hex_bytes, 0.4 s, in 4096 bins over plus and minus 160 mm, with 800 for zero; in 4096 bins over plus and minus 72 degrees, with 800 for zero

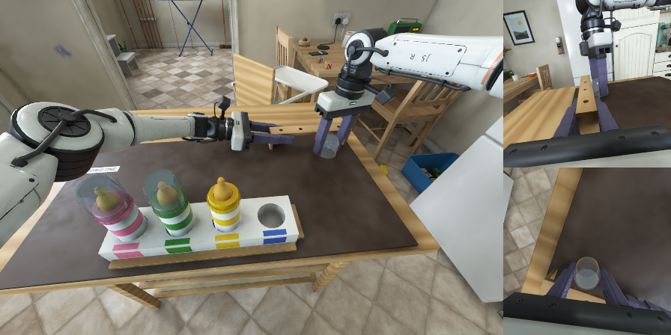R 222 373 441, -2 100 -1, -94 -3 -33, 55. L 106 352 476, 98 19 10, 10 0 -100, 36. Base. Head 0 46. Camera 1260, 0 72 70, 100 0 0

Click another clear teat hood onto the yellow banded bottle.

7FD7F87FE800800800AFF800800800800800800FFF800800800800800
